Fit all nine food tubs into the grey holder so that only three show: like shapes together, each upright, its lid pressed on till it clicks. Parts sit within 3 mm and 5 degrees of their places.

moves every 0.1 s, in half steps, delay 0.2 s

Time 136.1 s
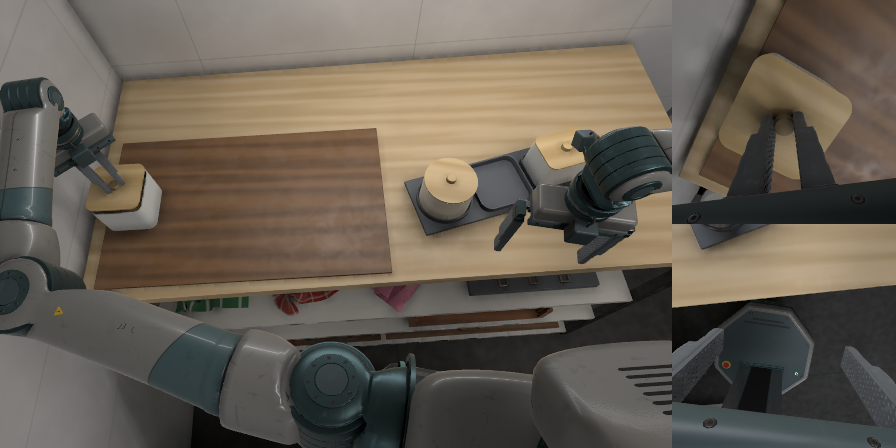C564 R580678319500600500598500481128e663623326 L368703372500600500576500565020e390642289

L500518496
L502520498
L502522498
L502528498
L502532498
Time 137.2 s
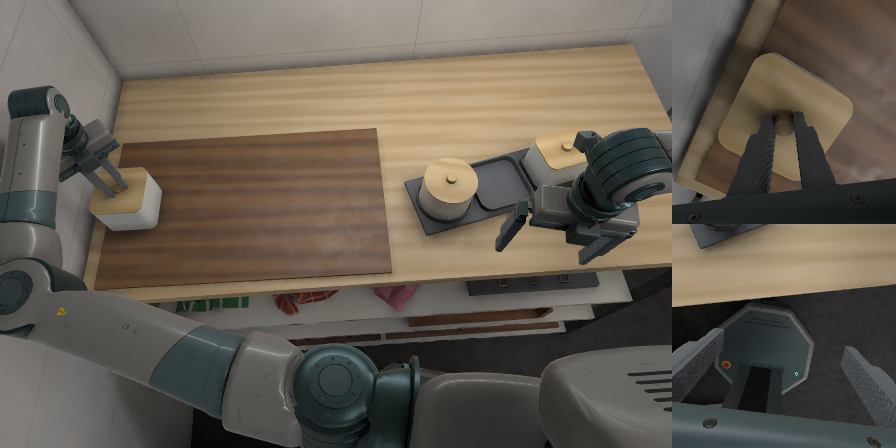C564 R580678319500600500598500481128e663624326 L368707371500600500576500565021e390642289

L500494498
L502482498
L508464499
L520444498
L548428499502498500500
L578426500502496500500
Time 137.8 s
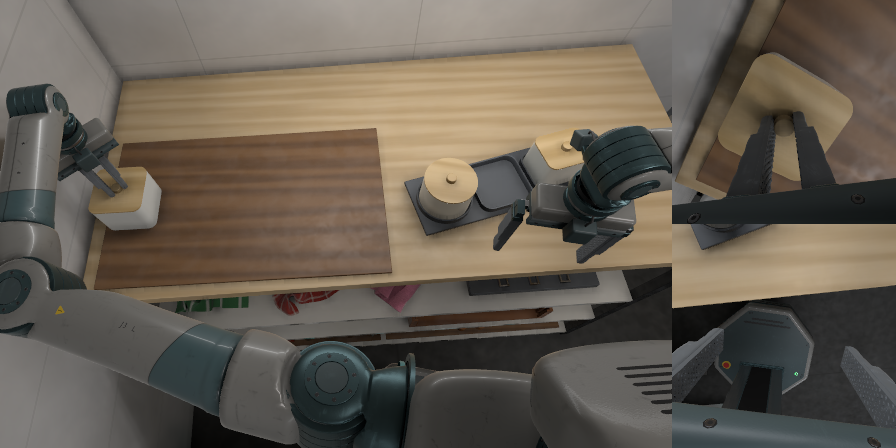C564 R579678320500600500598500481128e663623326 L368705372500600500576500565021e390642289

L606432503
L624440505500496500500
L636448506500496498500
L642454507500494498500
L646458505
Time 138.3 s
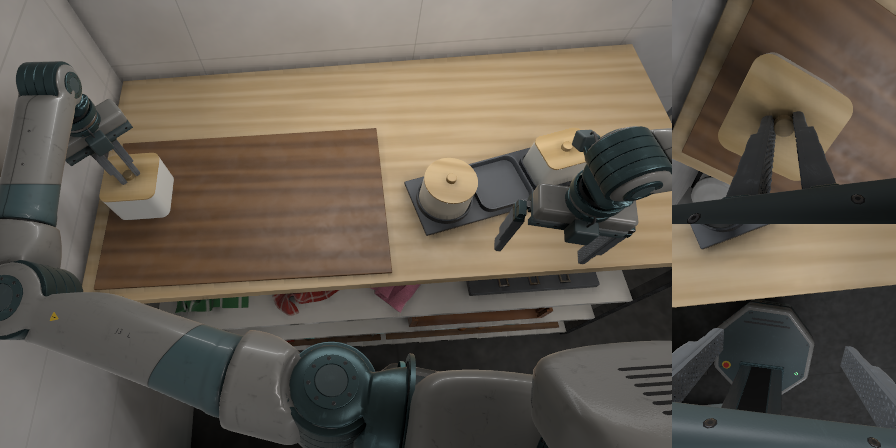C564 R580678319500600500598500481128e663623326 L386692373499600500575500567021e389641289

L646462505500496498500
L648466505500496498500
L646468505e522504561
L648470507500496500500e527504569
L648470505500496500500e534504576
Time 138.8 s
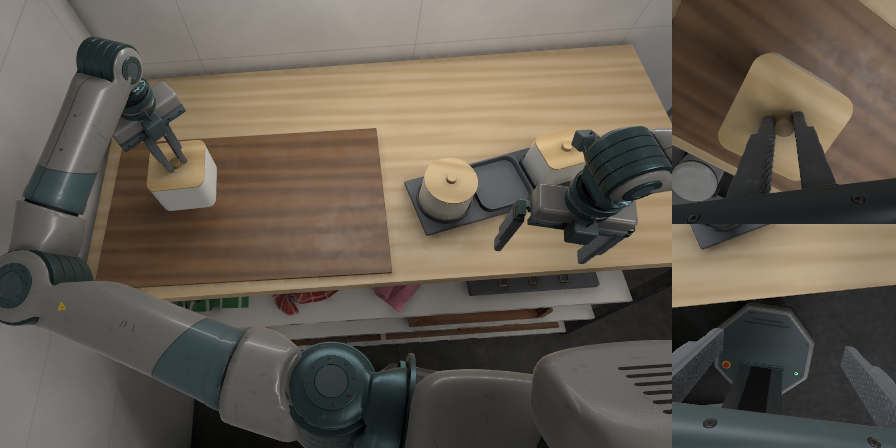C564 R580678319500600500598500481128e663623326 L415685374500600500572500569021e392642296

L650472505500496500500e540506583
L648474505500496498500e545506585
L648476505500496498500e549496588
Re500502500 L648476505500496498500e552478584
L648476505500496500500e558466584
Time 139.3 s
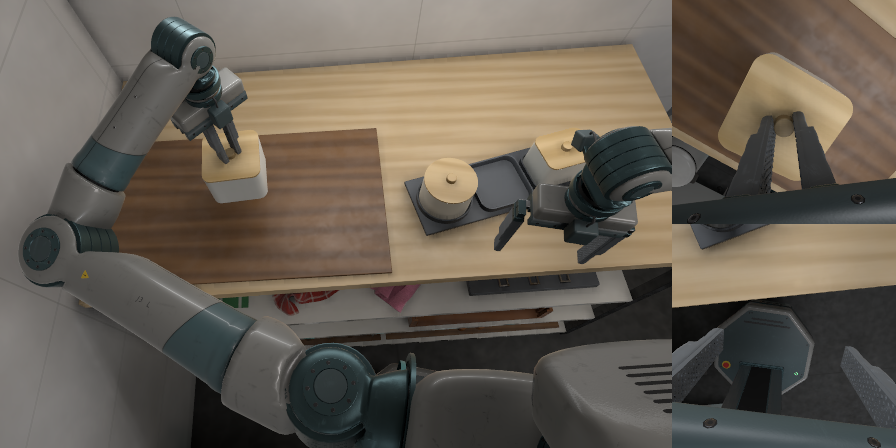C564 R580678319500600500598500481128e663623326 L444680376500600500570500571021e400642312

L648478505500496500500e562456583
L648478505e568458583
L646480503500496498500e572454580
L646482503500496498500e580460581
L646482505e590460582
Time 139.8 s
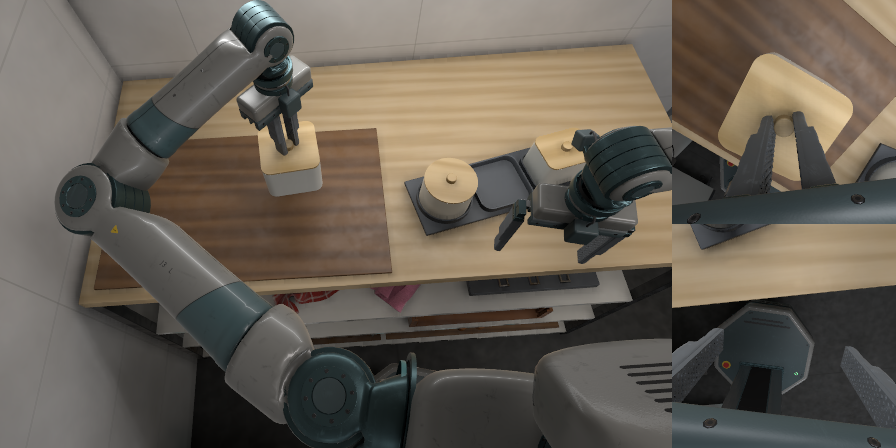C564 R580678319500600500598500481128e663623326 L474677377500600500568500573021e412635329

L648484505500496500500e594454578
L648484505e605454577
L648486505500496500500e609462574
L646486503500496500500e613474570
L646488505502496498500e618478564
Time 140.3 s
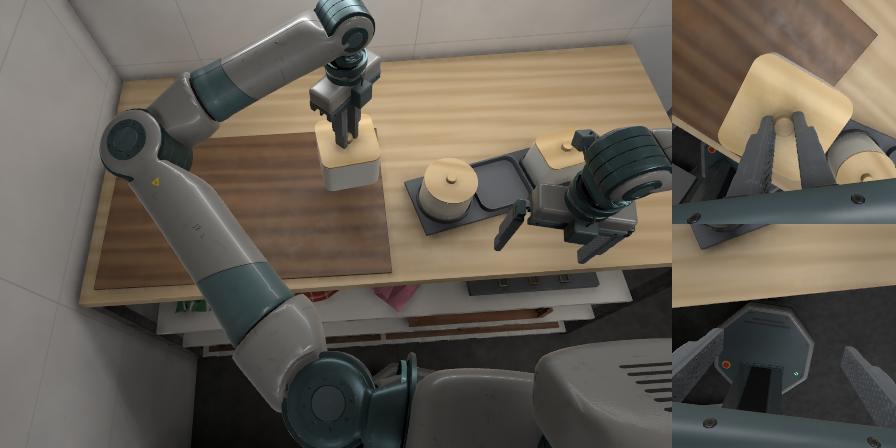C564 R580678319500600500598500481128e663623326 L503674379500600500566500575021e432626344

L646490505502496498500
L648492505502496500500
L648492503500496500500
L648494503500496500500
L648496503500496498500
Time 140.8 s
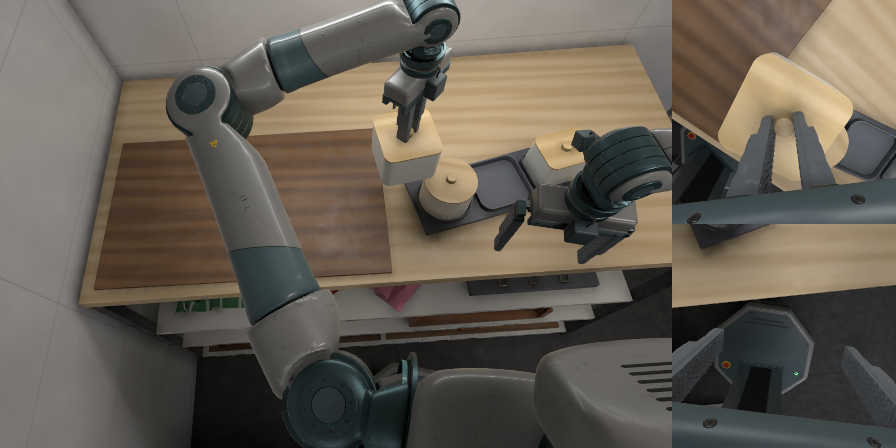C564 R580678319500600500598500481128e663623326 L533673381500600500564500577021e457622356

L646500505502496498500
L646504505502496498500e641494521
L644508505502494500500e641496513
L642514505e644502507
L628522503500494500500e629510501
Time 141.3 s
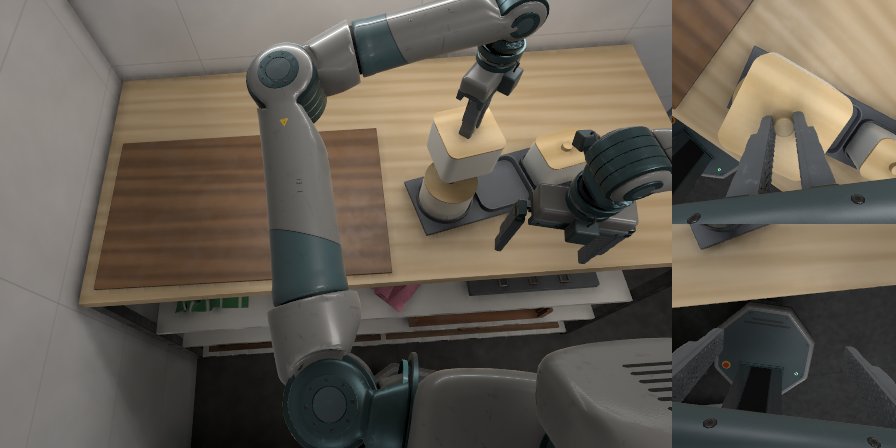C564 R580678319500600500598500481128e663623326 L563674382500600500561500579021e485620362

L610532503e609518497
L574546502e575526498
L544560501
L516576500502500498500
L502584500
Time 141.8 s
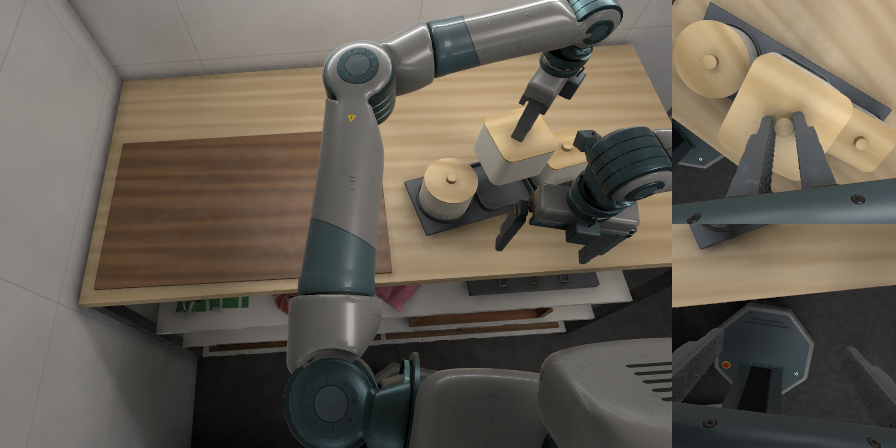C564 R580678319500600500598500481128e663623326 L586680383500600499559501581021e505623362

L498574498
L498556498
L498530498
hold
hold
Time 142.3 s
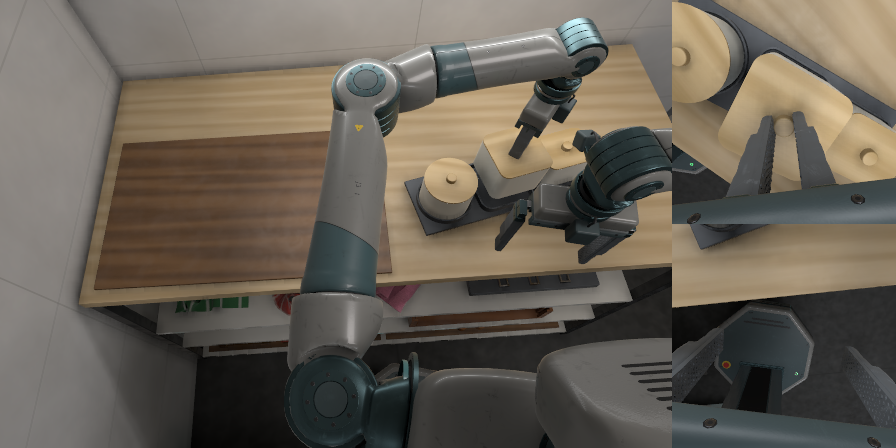C564 R580678319500600500598500481128e663623326 L588696383500600500559500581021e505632363

hold
hold
hold
L496494498
hold
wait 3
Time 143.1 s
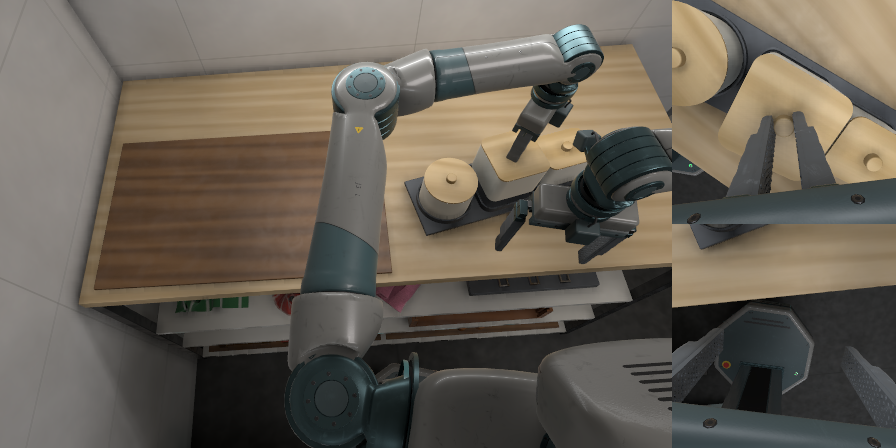C564 R580678319500600500598500481128e663623326 L587697383500600500559500581021e504632363

L496506496
L496518496
L496534496
L496540496
L498536498
L498524498
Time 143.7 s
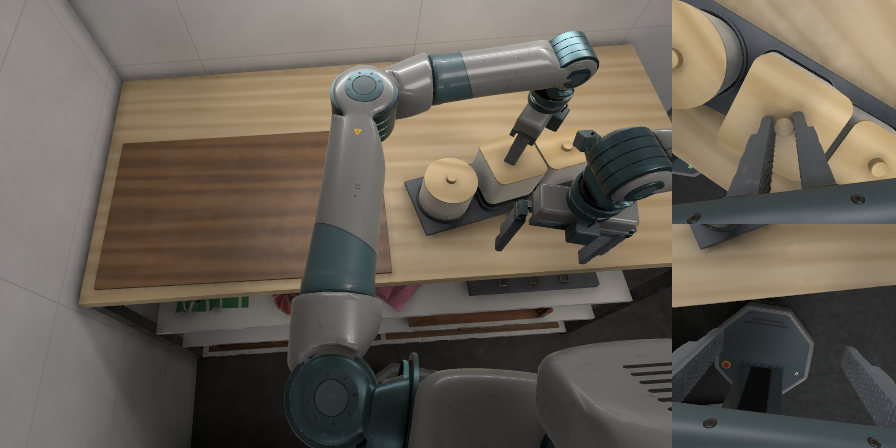C564 R580678319500600500598500481128e663623326 L587701383500600500559500581021e504635363

L498512498
hold
hold
hold
hold
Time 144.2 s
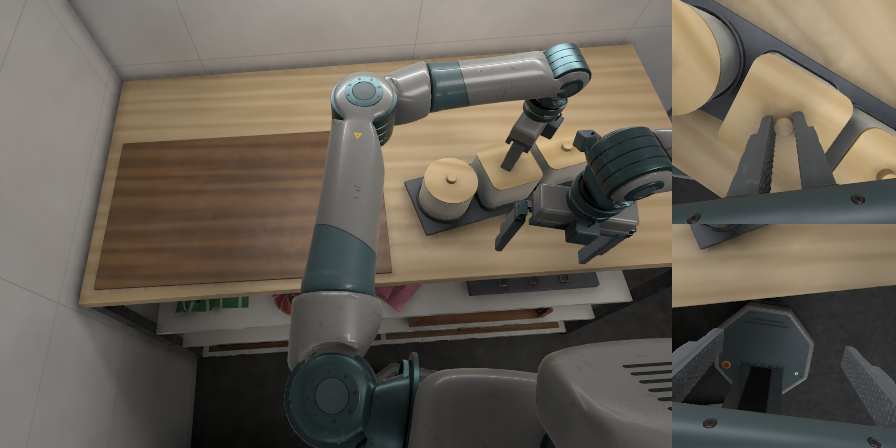C564 R580678319500600500598500481128e663623326 L587705383500600500559500581021e504638363

L498498498500500500510
hold
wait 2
L498494498
L498482498e502484498
L497460494500500500540e500474500
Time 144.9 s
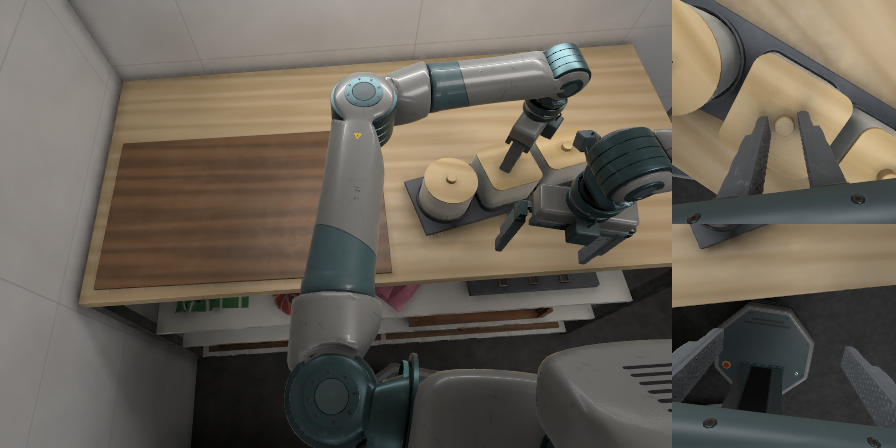C564 R580678319500600500598500481128e663623326 L587705383500600500559500581031e504638363

L493436489500500500540e494460497
L486414478500500500540
L472406463500500500511
L461410448
L452426437
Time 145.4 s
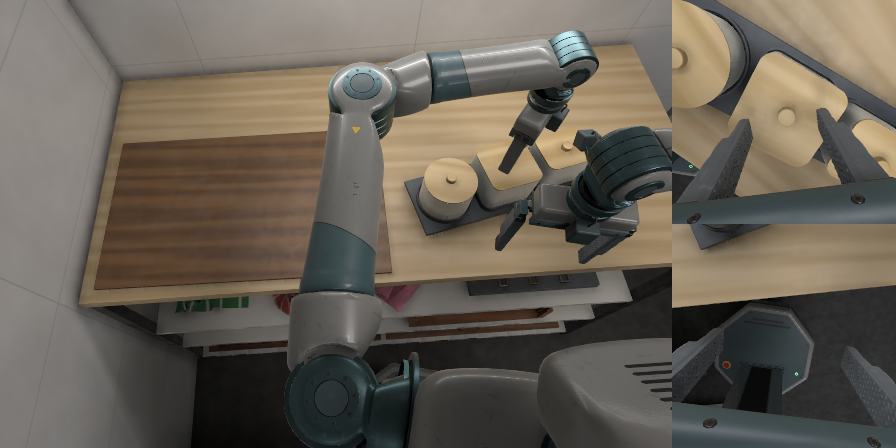C564 R580678319500600500598500481128e663623326 L586695381500600500559500581080e502630363

L452450437
L461470448
L473484465
hold
hold
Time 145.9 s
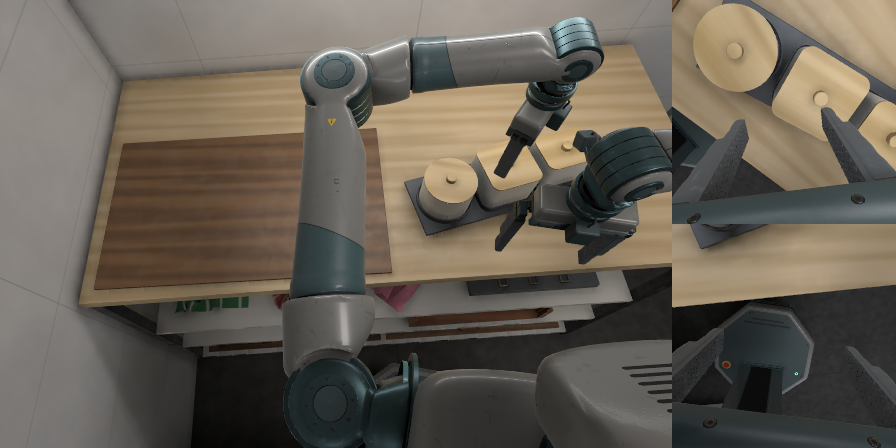C564 R580678319500600500598500481128e663623326 L577683370501600501559499581080e492624363

hold
L498498496
hold
hold
hold
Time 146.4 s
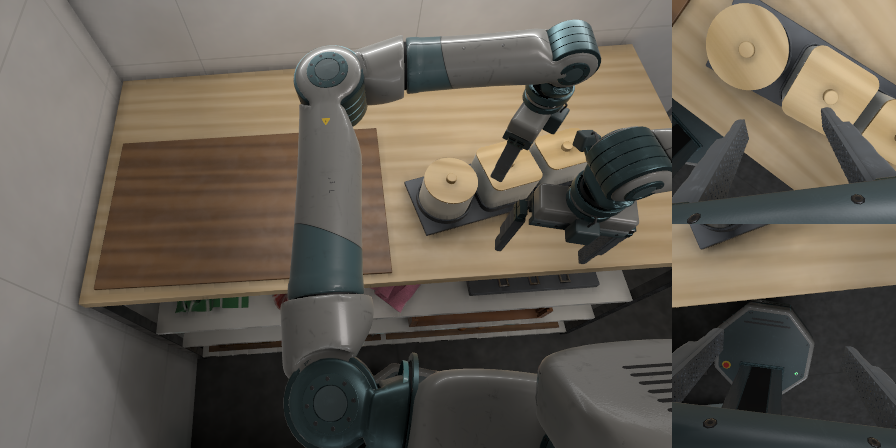C564 R580678319500600500598500481128e663623326 L576683369500600500559500581080e492624363

hold
hold
hold
hold
hold
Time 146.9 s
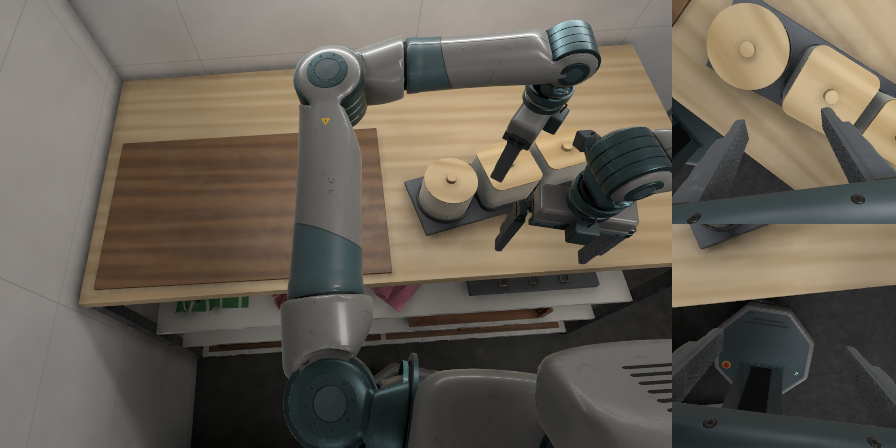C564 R580678319500600500598500481128e663623326 L576683369500600500559500581080e492624363

done
